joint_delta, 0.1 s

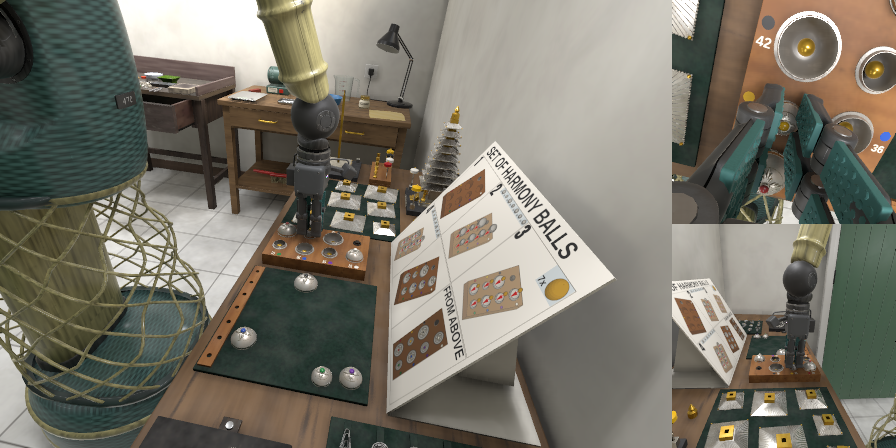R joints 137 -2 14 119 -25 -20 38, 621 -93 53, 1 0 -100, -5 -100 0, 13. Torso joints 578. Camera 705 -695 429, -4 85 -52, 99 10 8

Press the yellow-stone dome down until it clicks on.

R504505501503501496497499 T499
